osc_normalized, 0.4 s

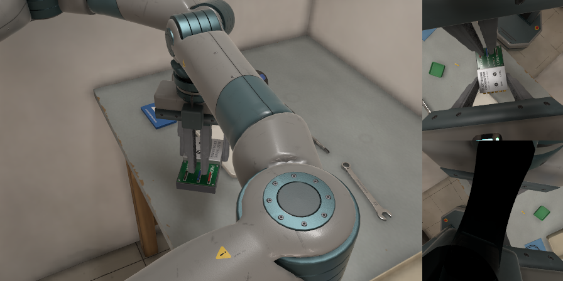R 581 120 157, 0 0 -100, 77 -64 0, 11. L 628 182 120, -17 -20 -97, -77 64 0, 75. Camera 321 -373 713, 37 65 -66, 87 -50 0

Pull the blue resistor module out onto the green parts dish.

[0.004, 0.005, -0.019, -0.002, 0.003, 0.000, 0.86, 0.000, 0.000, 0.000, 0.000, 0.000, 0.000, -0.01]
